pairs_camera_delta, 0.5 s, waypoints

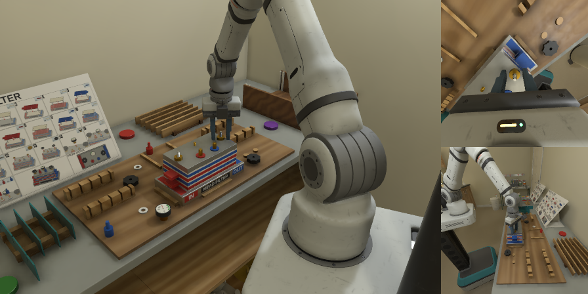R 0 -36 1188, -1 86 51, 100 -4 9, 34. Base. Camera 703, 1 -86 -50

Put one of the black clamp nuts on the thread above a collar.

position x=+1 y=-11 z=-6 rotation rx=+0.0 ry=-0.2 rz=-0.1 | base forward=+0 left=+0 turn_left=+0.0
